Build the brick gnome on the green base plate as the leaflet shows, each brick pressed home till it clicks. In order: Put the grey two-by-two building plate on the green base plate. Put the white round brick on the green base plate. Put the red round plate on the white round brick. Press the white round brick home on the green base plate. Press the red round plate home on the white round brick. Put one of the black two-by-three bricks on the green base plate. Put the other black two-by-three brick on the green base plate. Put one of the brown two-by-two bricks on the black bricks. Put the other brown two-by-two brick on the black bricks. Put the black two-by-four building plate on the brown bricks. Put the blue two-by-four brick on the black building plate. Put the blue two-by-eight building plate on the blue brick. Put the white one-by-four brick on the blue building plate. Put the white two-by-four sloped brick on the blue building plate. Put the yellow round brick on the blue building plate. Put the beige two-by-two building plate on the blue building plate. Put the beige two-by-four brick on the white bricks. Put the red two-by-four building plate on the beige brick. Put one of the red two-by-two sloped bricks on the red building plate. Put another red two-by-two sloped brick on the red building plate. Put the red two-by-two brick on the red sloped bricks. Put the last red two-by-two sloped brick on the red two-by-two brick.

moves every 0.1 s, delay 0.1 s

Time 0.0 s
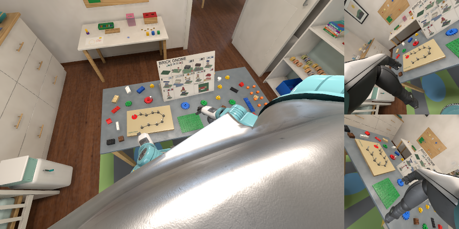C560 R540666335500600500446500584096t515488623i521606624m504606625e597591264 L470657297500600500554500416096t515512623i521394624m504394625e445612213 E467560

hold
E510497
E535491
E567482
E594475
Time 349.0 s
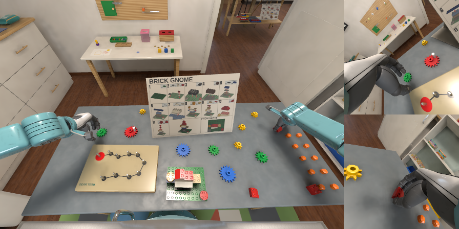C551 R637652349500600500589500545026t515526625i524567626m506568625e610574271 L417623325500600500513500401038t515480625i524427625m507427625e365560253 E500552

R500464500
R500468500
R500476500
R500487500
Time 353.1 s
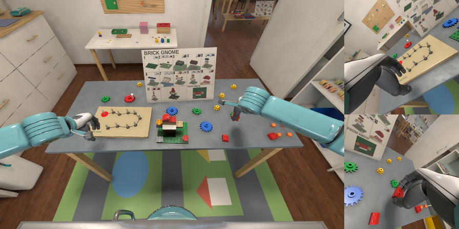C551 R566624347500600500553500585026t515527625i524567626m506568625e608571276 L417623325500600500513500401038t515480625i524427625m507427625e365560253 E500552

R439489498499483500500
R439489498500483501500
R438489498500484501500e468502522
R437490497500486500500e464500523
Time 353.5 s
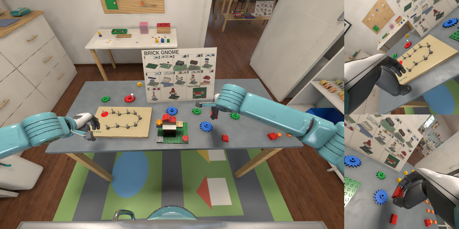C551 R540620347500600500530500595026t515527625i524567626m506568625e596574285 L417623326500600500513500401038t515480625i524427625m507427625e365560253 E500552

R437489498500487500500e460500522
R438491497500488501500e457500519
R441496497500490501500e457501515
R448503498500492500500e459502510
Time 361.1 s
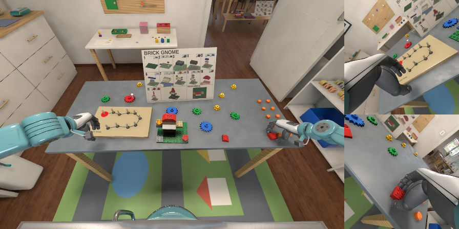C551 R626654337500600499479501598040t515519624i524574626m506575625e622566256 L417623325500600500513500401038t515480625i524427625m507427625e365560253 E500552

Rt500513500i500487500m500488500
Rt500512500i500488500m500488500
Rt501504499i499498499m500500499
Rt502512496i498496497m500498497
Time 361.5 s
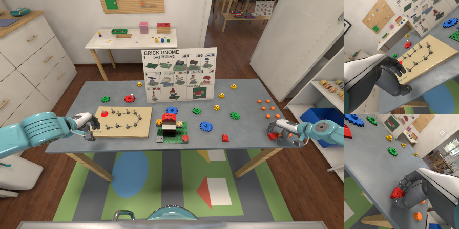C551 R626654337500600500479500598027t514524626i525566627m506567627e622566256 L417623325500600500513500401038t515480625i524427625m507427625e365560253 E500552

Rt503519493i498493496m500495496
Rt502519494i499491497m500493497
Rt502518495i499489498m499491498
Ri499489497m499491497
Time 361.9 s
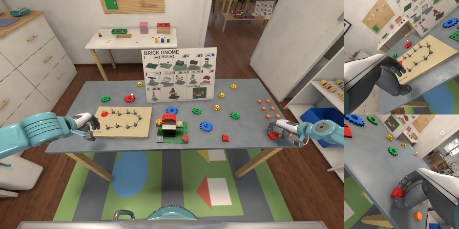C551 R626654337500600499479501598027t515526624i524568625m507568625e622566256 L417623325500600500513500401038t515480625i524427625m507427625e365560253 E500552

hold
hold
R500489500
R497478500
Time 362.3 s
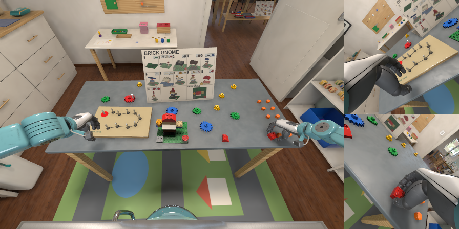C551 R626654337500600499479501598026t515526624i524567625m506568625e622566256 L417623325500600500513500401038t515480625i524427625m507427625e365560253 E500552

R486469501
R471466501500501500500
R456470502500502501500
R446477502500502501500
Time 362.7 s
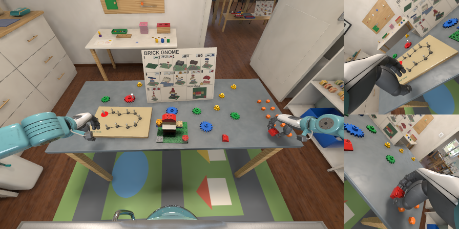C551 R620642337501600500479500598026t515526624i524567625m506567625e626557253 L417623325500600500513500401038t515480625i524427625m507427625e365560253 E500552

R441482503500503500500
R441484504500504500500e496502510
R440485504500504501500e493506515
R440485504500504501500e490509519
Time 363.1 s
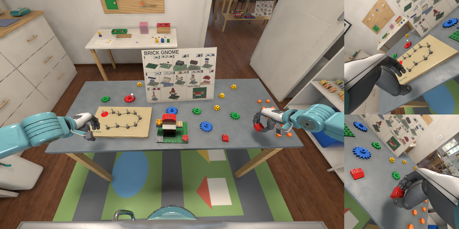C551 R596634339501600500483500599026t515526624i524567625m506567625e626556254 L417623326500600500513500401038t515480625i524427625m507427625e365560253 E500552

R440485503500504501500
R441484504500504500500
R441485504500504500500
R440485504500504500500
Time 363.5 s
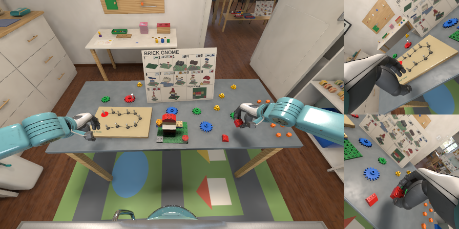C551 R571628341500600500489500599026t515526624i524567625m506567625e621561263 L417623326500600500513500401038t515480625i524427625m507427625e365561253 E500552

R440485503500504500500
R440484503500504500500e466512536
R441485503500504500500e461509537
R441485504500503500500e456508536
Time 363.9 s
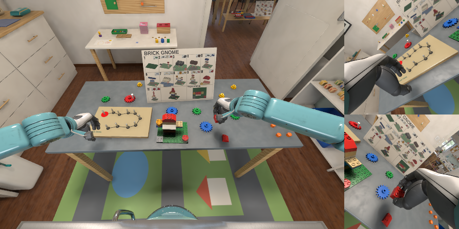C551 R545621343500600500495500600026t515526624i524567625m506567625e608567278 L417623326500600500513500401038t515480625i524427625m507427625e365561253 E500552

R440485503499503500500e452507533
R440484503500503500500e448504530
R440485503500503500500e446501527
R441487503500503500500e445499523
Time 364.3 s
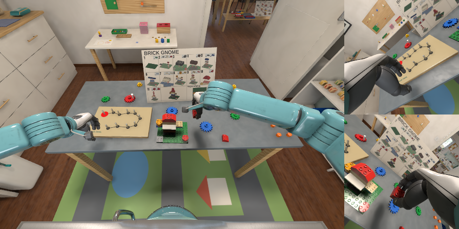C551 R520614344500600500500500600026t515526624i524567625m506567625e589570292 L417623326500600500513500401038t515480625i524427625m507427625e365561253 E500552

R444493503500502500500e446499517
R451500503501502500500e452500510
R470511501
R488518500
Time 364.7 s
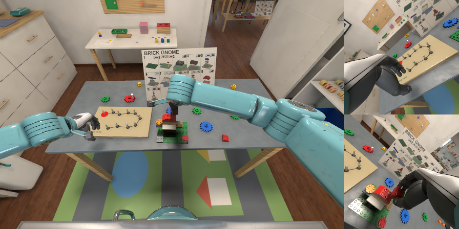C551 R497611346500600499504501600026t515526624i524567625m506567625e566570300 L417623326500600500513500401038t515480625i524427625m507427625e366560253 E500552

R498514500
hold
hold
hold
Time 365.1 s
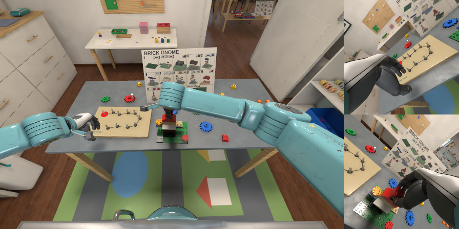C551 R493616346500600500504500600026t515526624i524567625m506567625e563572299 L417623326500600500513500401038t515480625i524427625m507427625e365560253 E500552

R501503500500501500500
R500505500500503500500
R500505500
R500504500
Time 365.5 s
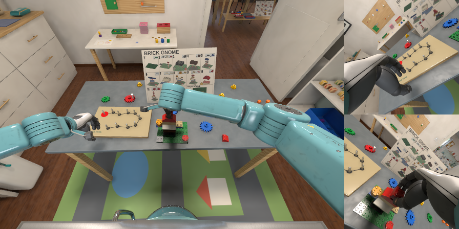C551 R494617346500600500506500600026t515526624i524567625m506567625e563573299 L417623326500600500513500401038t515480625i524427625m507427625e365560253 E500552

R500504500
R500503500
R501503501
R502503502499500500500
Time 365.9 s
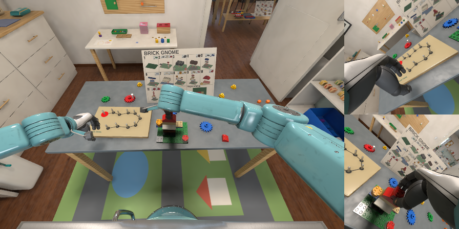C551 R494618346500600500507500600026t515526624i524567625m506567625e562573299 L417623326500600500513500401038t515480625i524427625m507427625e365561253 E500552

hold
R501503500
hold
hold
R501504500t503528491i498486496m500489496
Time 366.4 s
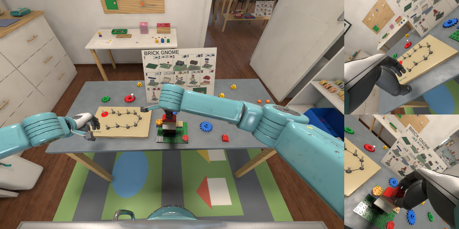C551 R494618346500600500507500600026t515526624i524566625m506567625e563573299 L417623326500600500513500401038t515480625i524427625m507427625e365561253 E500552

R501507500t504533488i497483495m500486495
R501510499t504533487
R502512499
R502512499t504533487
R502513499
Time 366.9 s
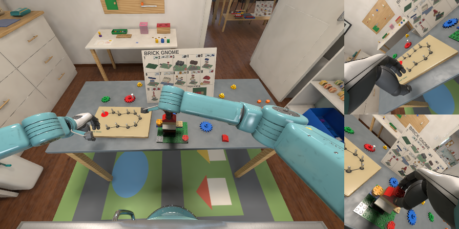C551 R494619347500600500507500600025t515527624i524566625m507567625e563574299 L417623326500600500513500401038t515480625i524427625m507427625e365561253 E500552

R502514499
R503515499
hold
R503515498
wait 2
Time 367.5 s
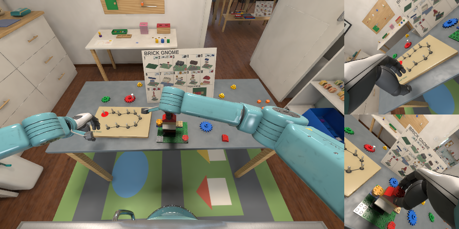C551 R494620347499600501507499600025t515527624i524567625m507567624e563574299 L417623326500600500513500401038t515480625i524427625m507427625e365561254 E500552

R500501501499500500500t502517496i499491498m499492498
Rt500499500i500499500m500499500
R500502501500500500500i500501500m500501500
Rt500499500i500502500m500502500
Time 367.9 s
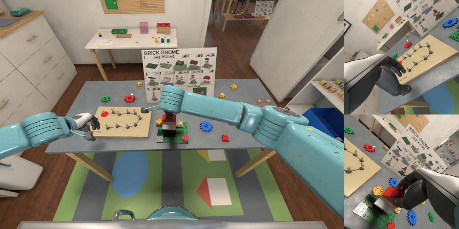C551 R494619346499600501507500600028t515524624i524567625m507567625e563574298 L417623325500600500513500401038t515480625i524427625m507427625e365560253 E500552

Ri500502500m500502500
R500499500
R500489500t500495500i500505500m500505500
R503479499m500505500
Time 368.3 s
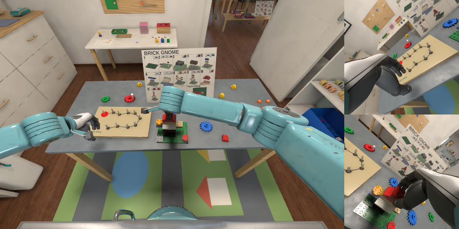C551 R494619346499600501507500600031t514523624i524569626m507570625e563574298 L417623326500600500513500401038t515480625i524427625m507427625e365560253 E500552

R518475497
R535477495t501499500
R550484494500501500500e547492493
R557493492e553493487
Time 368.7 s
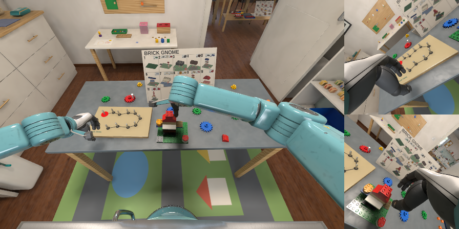C551 R504609345499600501507499600040t515519624i524574626m507575625e570571298 L417623326500600500513500401038t515480625i524427625m507427625e365560253 E500552

R560498491499501500500
R561500491499502500500
R561501492499502499500
R560501492499502499500e548488469
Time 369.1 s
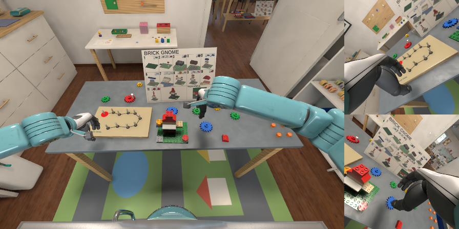C551 R529608341499600501509499600040t515519624i524574626m507575625e593569290 L417623326500600500513500401038t515480625i524427625m507427625e365560253 E500552

R560502491499502500500e546485465
R559506492500502500500e542485462
R553519492500502499500
R544534494499502499500
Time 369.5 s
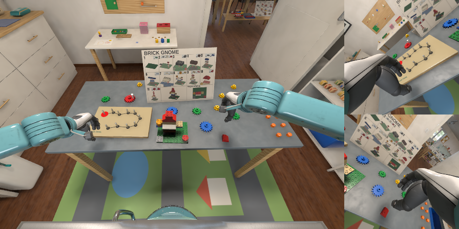C551 R554610337499600501512499599040t515519624i524574626m507575625e612564275 L417623326500600500513500401038t515480625i524427625m507427625e365560253 E500552

R528548496
R514556498500502500500
R504556499
R500552500
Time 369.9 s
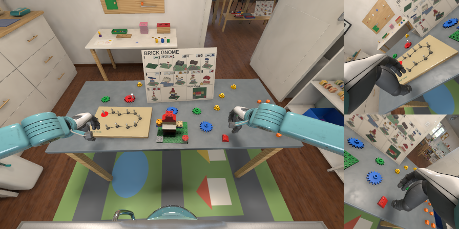C551 R564631335500600500514500599040t515519624i524574626m507575625e618567265 L417623325500600500513500401038t515480625i524427625m507427625e365560253 E500552

R499541500e491515501
R500528500
R500514500
hold
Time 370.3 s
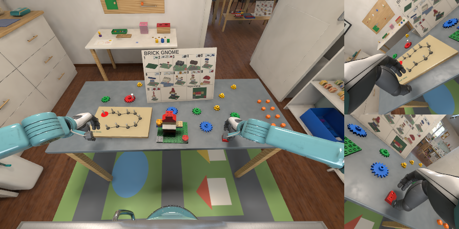C551 R564646335500600500514500599040t515519624i524574626m507575625e614574265 L417623326500600500513500401038t515480625i524427625m507427625e365560253 E500552

hold
hold
R500509500
R499518500
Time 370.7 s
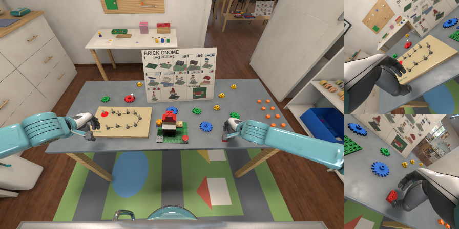C551 R564647335500600500514500599040t515519624i524574626m507575625e614574265 L417623326500600500513500401038t515480625i524427625m507427625e365560253 E500552

R499521499
R500518500
R500511500
hold
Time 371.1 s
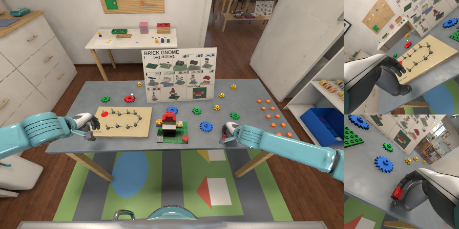C551 R564655335500600500514500599040t515519624i524574626m507575625e611578265 L417623326500600500513500401038t515480625i524427625m507427625e365561253 E500552

hold
Rt500503500i500497500m500498500
Rt500509500i500491500m500492500
Rt500512500i500487500m500489500
Rt500511500i500488500m500489500
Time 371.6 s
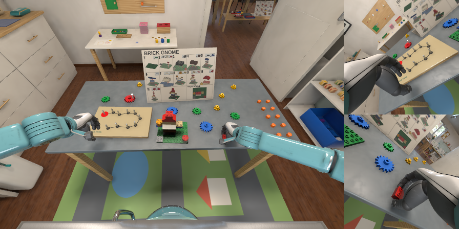C551 R564655335500600500514500599034t515523624i524570626m507572625e611578265 L417623326500600500513500401038t515480625i524427625m507427625e365560253 E500552

Rt500503499i499497499m499500500
Rt501511497i498496498m499498498
Rt502518495i498493497m499495497
Rt502520494i499490497m500493497
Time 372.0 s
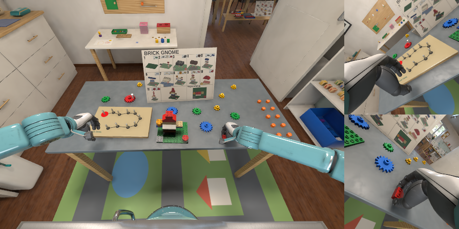C551 R564655335500600500514500599028t515524625i524567626m506568625e611578265 L417623326500600500513500401038t515480625i524427625m507427625e365560253 E500552

Rt502520494i499488496m500491497
Ri499488497
hold
hold
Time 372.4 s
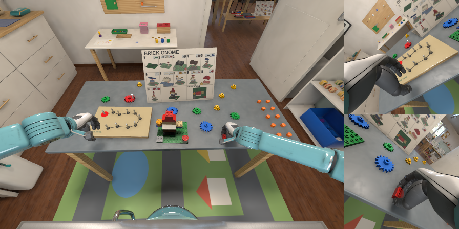C551 R564655335500600500514500599026t515526624i524566626m507568625e611578265 L417623326500600500513500401038t515480625i524427625m507427625e365560253 E500552

R500490500
R498478500
R490467502
R479461504
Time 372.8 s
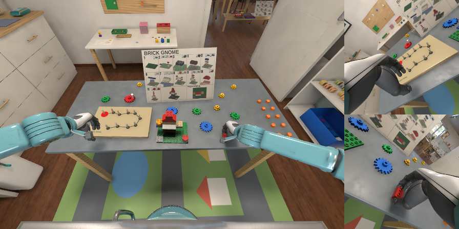C551 R564651335500600500515500599026t515526624i525566626m507568625e612577265 L417623326500600500513500401038t515480625i524427625m507427625e365560253 E500552

R465461506499498500500e489495521
R455465507e480499528
R449469507500498499500e472503531
R447470507500497500500e467504531
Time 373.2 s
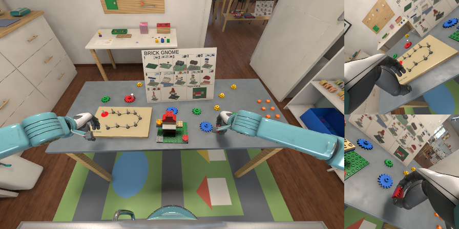C551 R550635337500600500513500599026t515526624i525566626m507568625e608575272 L417623326500600500513500401038t515480625i524427625m507427625e365561253 E500552

R447471508500497500500e464502531
R447472508500497500500e461500531
R447472508500497500500
R447471508500497500500
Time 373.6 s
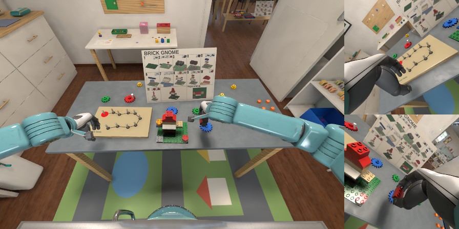C551 R528623341500600500509500600026t515526624i525566626m507568625e593576286 L417623326500600500513500401038t515480625i524427625m507427625e365561253 E500552

R447471508500497500500
R447473507t503519495
R449480507500499500500e453488518
R455489507500499500500
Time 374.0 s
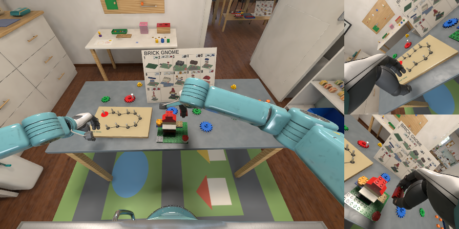C551 R506611344500600499505501600026t515526624i525566626m507568625e574573296 L417623326500600500513500401038t515480625i524427625m507427625e365561253 E500552

R472504504
R489515501501499501500
R498513500
R500505500
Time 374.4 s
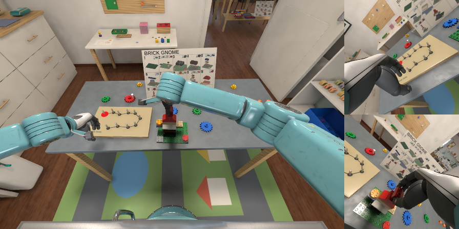C551 R493611346500600499504501600026t515526624i525566626m507567625e562572299 L417623326500600500513500401038t515480625i524427625m507427625e366561253 E500552

R500501500500500500500
hold
hold
R500502501500503500500
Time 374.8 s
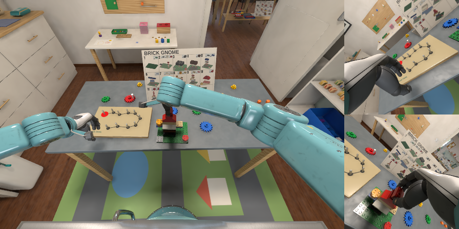C551 R493612346500600500504500600026t515526624i525566626m507567625e562573299 L417623326500600500513500401038t515480625i524427625m507427625e366561253 E500552

R500504501500505500500
R499505500
R500504500
R500504500
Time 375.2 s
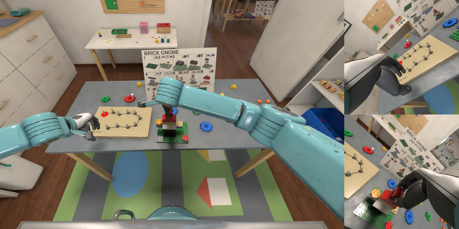C551 R493614347500600500508500600026t515526624i525566626m507567625e561574299 L417623326500600500513500401038t515480625i524427625m507427625e366561253 E500552

R501504500
R501503501
R502503502
R501503501
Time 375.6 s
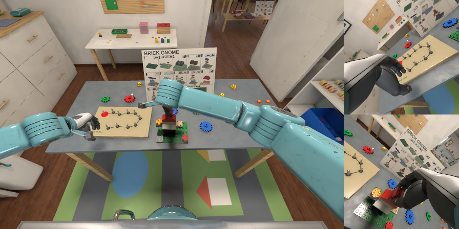C551 R493614347500600500508500600026t515526624i525566626m507567625e561574299 L417623326500600500513500401038t515480625i524427625m507427625e365561253 E500552

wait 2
R501504500t504529490i497484495m499488496
R501507499t504534487i497481493m499485494
R502510499
R502512499
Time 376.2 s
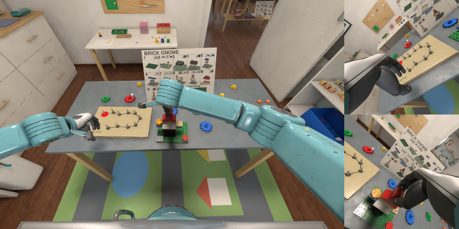C551 R493615347500600500508500600025t515526624i524566626m507567625e561574298 L417623326500600500513500401038t515480625i524427625m507427625e365561253 E500552

R502512499
R502513499
R502515498
R503515498
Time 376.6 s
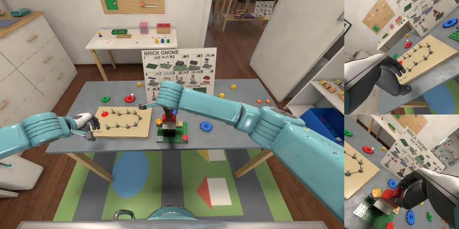C551 R493616347499600501508499600025t515526624i525566625m507567624e561575298 L417623326500600500513500401038t515480625i524427625m507427625e365561254 E500552

R503516498
hold
hold
R500501501499500499500t501518495i498491498m499492498
R500501500t500501500i500500501m500500501
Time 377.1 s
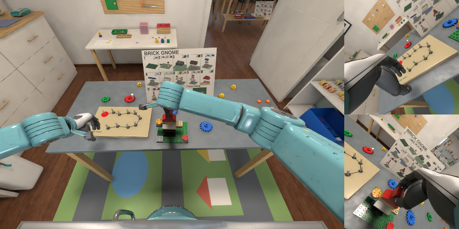C551 R493616347499600501508499600025t515526624i525565625m507566624e561575298 L417623326500600500513500401038t515480625i524427625m507427625e365561254 E500552

R500502500500500500500t500499500i500501500m500501500
Rt500499500i500501500m500502500
Rt500499499i500502499m500502499
R500499500t500498499i500502499m500502499
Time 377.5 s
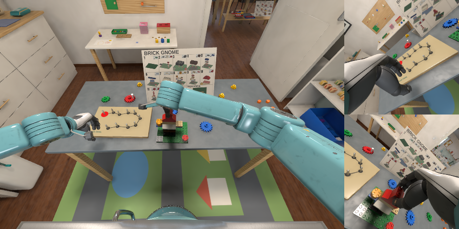C551 R493615347499600501508499600030t515523625i525568626m507569625e561575298 L417623326500600500513500401038t515480625i524427625m507427625e365560253 E500552

R500490500t500495500i500506500m500505500
R501480498t500497500i499505500
R506474488i499503500m500502501
R512471476
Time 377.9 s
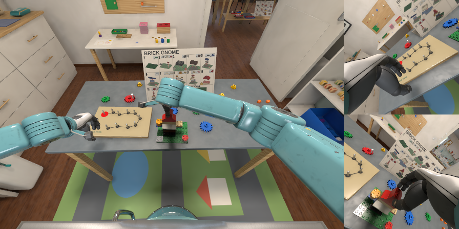C551 R493612346499600501508499600038t515520624i525573625m507573625e561574299 L417623326500600500513500401038t515480625i524427625m507427625e365560253 E500552

R518475463m499500500e520497499
R523482454e523501496
R525488450e524499496
R525490450e524488500
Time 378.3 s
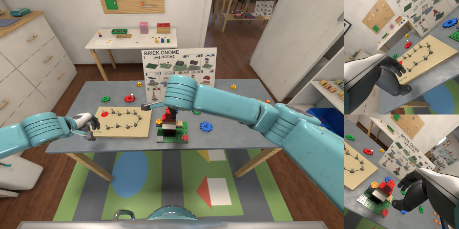C551 R500601332499600502508499600039t515520624i524573625m506573625e569573298 L417623326500600500513500401038t515480625i524427625m507427625e365560253 E500552

R523490453e522478504
R521492458e517473506
R517494468e512474506
R512496478e507478505
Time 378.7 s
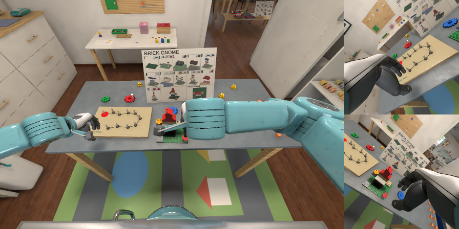C551 R509597313499600502508498600039t515520624i524573625m506574625e578566299 L417623326500600500513500401038t515480625i524427625m507427625e365561253 E500552

R507498488e503487503
Re500495501
hold
hold
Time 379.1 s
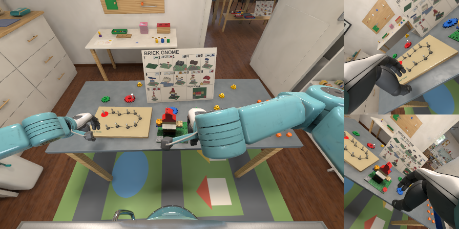C551 R512596306499600501508499600039t515520624i524573625m506574625e581560300 L417623326500600500513500401038t515480625i524427625m507427625e365561253 E500552

hold
hold
hold
hold
